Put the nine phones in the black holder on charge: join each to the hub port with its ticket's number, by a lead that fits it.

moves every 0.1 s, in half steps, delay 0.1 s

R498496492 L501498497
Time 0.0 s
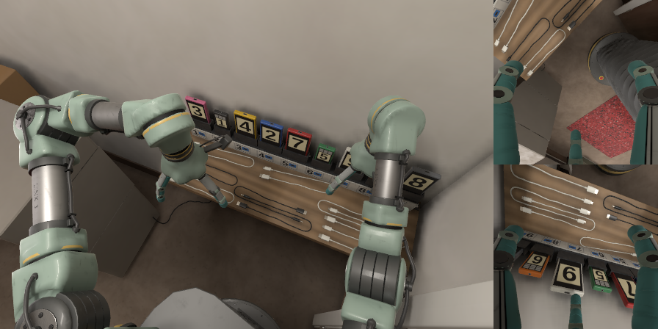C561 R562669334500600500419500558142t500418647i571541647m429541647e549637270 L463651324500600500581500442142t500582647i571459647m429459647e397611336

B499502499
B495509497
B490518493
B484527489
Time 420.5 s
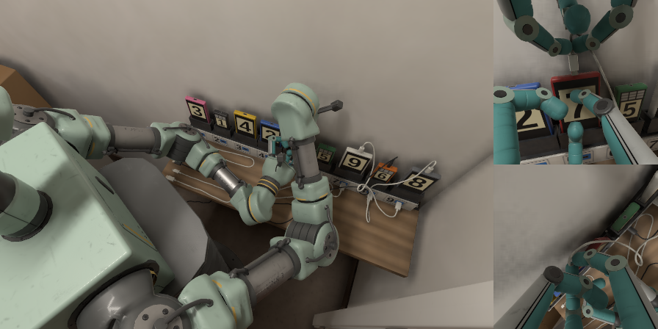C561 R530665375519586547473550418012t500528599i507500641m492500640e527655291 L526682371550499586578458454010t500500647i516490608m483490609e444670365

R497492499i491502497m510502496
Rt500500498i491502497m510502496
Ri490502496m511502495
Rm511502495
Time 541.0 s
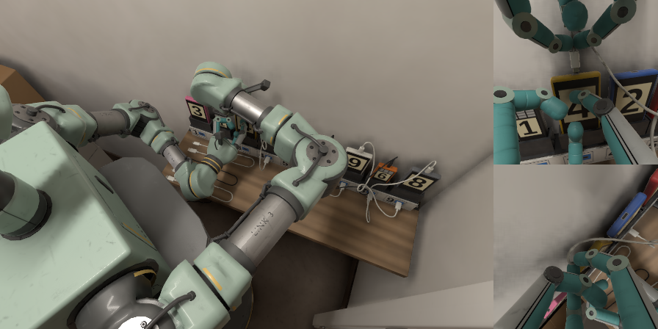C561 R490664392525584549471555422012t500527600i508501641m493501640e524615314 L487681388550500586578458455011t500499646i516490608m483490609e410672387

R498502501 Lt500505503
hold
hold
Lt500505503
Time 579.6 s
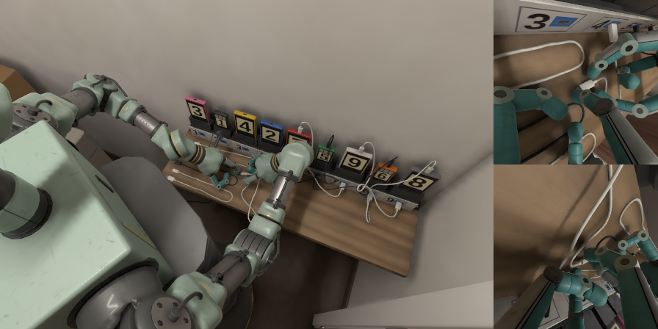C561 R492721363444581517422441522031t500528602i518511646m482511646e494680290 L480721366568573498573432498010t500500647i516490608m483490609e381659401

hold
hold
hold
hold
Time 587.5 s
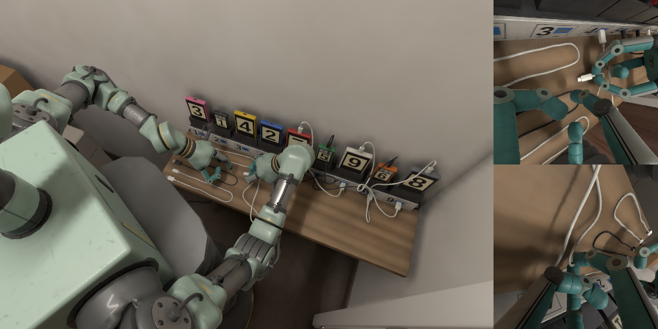C561 R493717362445581520424441529012t500528599i507501640m492501641e495681288 L473711367568573499573432498010t500500647i516490608m483490609e375652404

R501474497
R501482497
R500488496
hold
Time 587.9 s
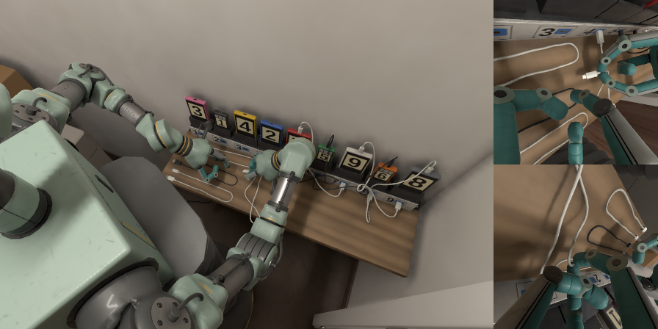C561 R493714362445581520424441529012t500528599i507501640m492501641e496681288 L472710367568573499573432498010t500500647i516490608m483490609e374651404

hold
hold
R497484493 L499494498504498500500
R495470485502498499500 L497490504511494499500
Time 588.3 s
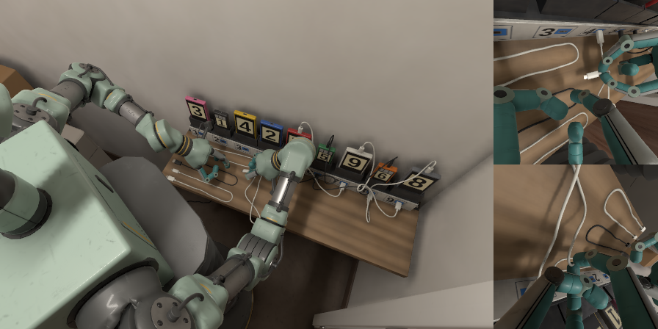C561 R493713362445581520424441529012t500528599i507501640m492501641e497681288 L472710367568573499573432498010t500500647i516490608m483490609e374651404

R490446480503494496500 L495484509521490497500
R490432478504490494500e554484483 L494478516530484497500
R488428488506482486500e559472494 L492472520538480495500
R488434499508474480500e560462509 L492466524542476495500
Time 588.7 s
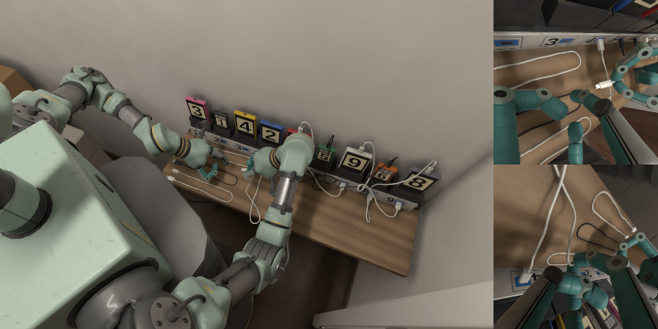C561 R492704360447583519421444524012t500528599i507501640m492501641e503679285 L471707370569571514572431493010t500500647i516490608m483490609e375655402

R489442510510468475500e552454524 L491464527544476494500
R491448518511464472500 L490464529547476495500
R493452521512462470500 L490466529547476495500
R493454523512462470500e533448540 L491466527547476495500
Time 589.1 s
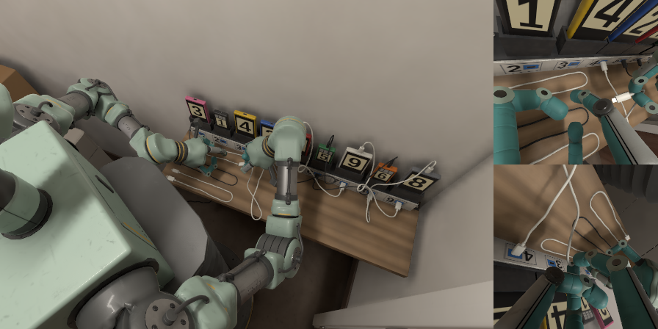C561 R490695362457589515411456505012t500528599i507501640m492501641e510672289 L470702375567563539572432486010t500500647i516490608m483490609e377663397

R493454521514462469500e530448539 L491468527547476495500
R494452520514462469500 L491468527547476495500
R493452521514462469500e524446540 L491468527547474495500
R493452521514462469500e521446539 L491468527547474495500
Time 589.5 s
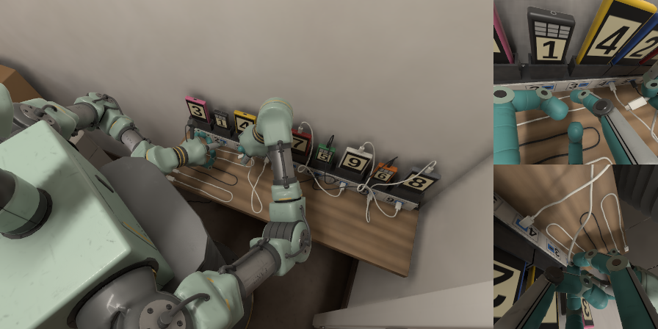C561 R490689366470594514406472482012t500528599i507501640m492501641e515664295 L468697381562548562573435478010t500500647i516490608m483490609e379671390

R493452521513462467500e515450540 L491468527547476495500
R493452521513462467500e512448539 L492468529547476495500
R493454521512462470500e513446536 L492470529544478494500
R493454521512462470500 L492472526540478496500
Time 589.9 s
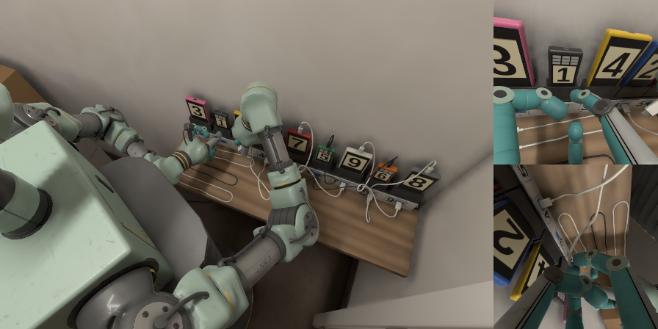C561 R489681370484597516408492461012t500528599i507501640m492501641e518655301 L467691387553528580574439472010t500500647i516490608m483490609e382676385

R493454521512462470500 L493478519532482498500
R493454521514462469500e507450532 L494482512525488497500
R493454521514462469500 L496488506
R494454520514464469500
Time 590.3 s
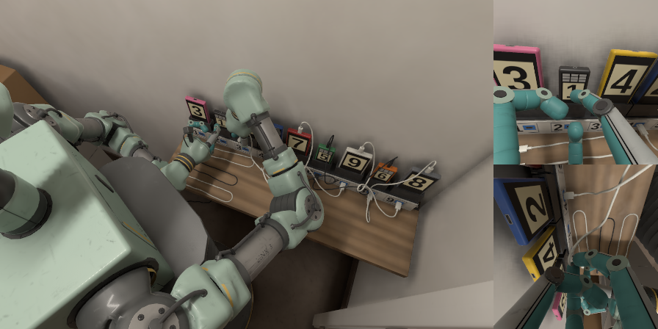C561 R488674374497598521419510442012t500528599i507501640m492501641e519647306 L465688390547514587576442469010t500500647i516490608m483490609e384678382

R493454521514462469500 L500494500503498501500
R494454520513462467500e501458524
R493452521513462467500e500460522
R493452519513462467500 L500498496
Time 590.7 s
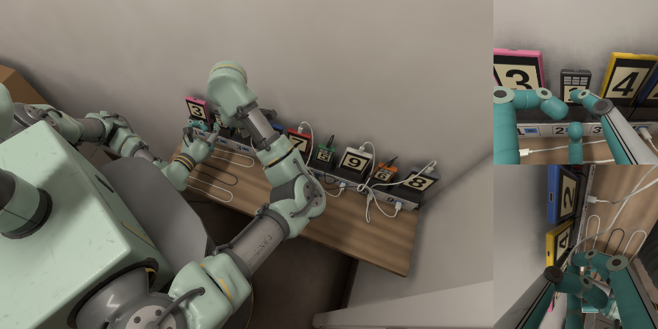C561 R488667379509595529436528428012t500528599i507501640m492501641e519640310 L465688390546514588576443469010t500500647i516490608m483490609e384678382

R493454519512462470500
R494458520512464470500e493478517
R500468527511468472500e494486512
R502482532509474478500e486496513
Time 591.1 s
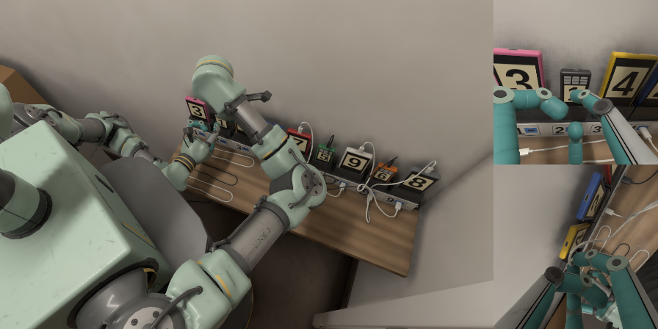C561 R487661383518591538458542420012t500528599i507501640m492501641e518636313 L465688390546514588576443469010t500500647i516490608m483490609e384679382

R507496532506482486500
R509506527505488491500
R508506516
R503504507
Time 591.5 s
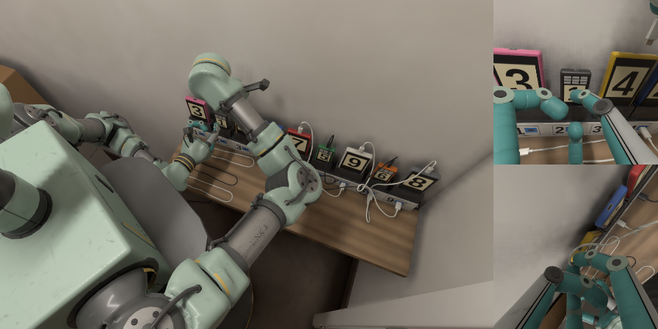C561 R489661388521588542468547418012t500528599i507501640m492501641e516638314 L465688390546514588576443469010t500500647i516490608m483490609e384679382

hold
hold
hold
hold
